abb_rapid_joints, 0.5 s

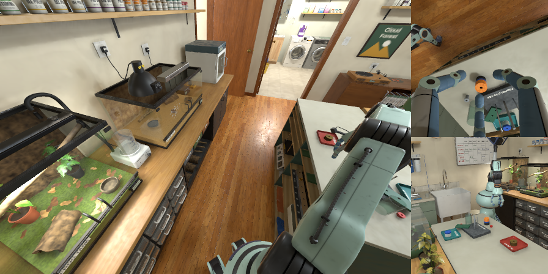R joints 74 56 48 7 75 21, 176 -647 181, 0 1 -100, -11 -99 -1, 57, tips 0 -36 146, 32 18 146, -32 18 146. Torso joints 283. Base. Camera 45 177 738, 66 -29 -69, -41 -91 0
MoveAbsJ [73.9,56.3,47.9,7.4,74.6,20.7], vmax, fine, tool0;
g_MoveTo 57.3;
Set_thumb [0.0,-36.4,146.1];
Set_index [32.1,17.9,146.4];
Set_middle [-31.9,18.2,146.2];
Set_torso [283.0];
Set_base [0.0,0.0,0.0];

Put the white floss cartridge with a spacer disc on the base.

MoveAbsJ [73.9,56.8,47.2,7.4,75.0,20.8], vmax, fine, tool0;
g_MoveTo 57.6;
Set_thumb [0.0,-36.0,146.1];
Set_index [31.6,17.8,146.4];
Set_middle [-32.2,18.2,146.2];
Set_base [-24.8,20.4,0.8];
